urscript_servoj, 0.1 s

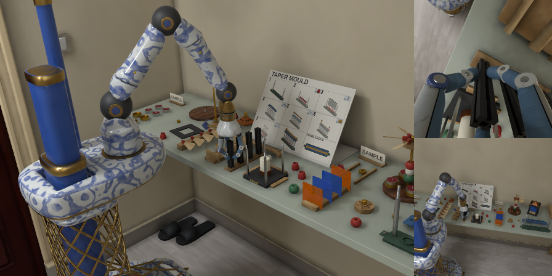R joints 32 31 0 121 0 27 -32, 390 -200 59, 0 0 -100, 100 1 0, 14, tips 0 -14 146, 14 7 146, -15 7 146. Torso joints 532. Base. Camera -662 -1449 891, 55 72 -42, 77 -63 -8
servoj([0.5536, 0.5454, 0.0073, 2.1201, -0.0047, 0.4789, -0.5560])
rq_move(229)
set_thumb([0.000, -0.014, 0.146])
set_index([0.014, 0.007, 0.146])
set_middle([-0.015, 0.007, 0.146])
set_torso([0.532])
set_base([0.000, 0.000, 0.0000])

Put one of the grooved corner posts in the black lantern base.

rq_move(254)
set_thumb([0.000, -0.002, 0.140])
set_index([-0.005, -0.002, 0.135])
set_middle([0.004, -0.001, 0.135])
set_base([0.000, 0.000, 0.0001])
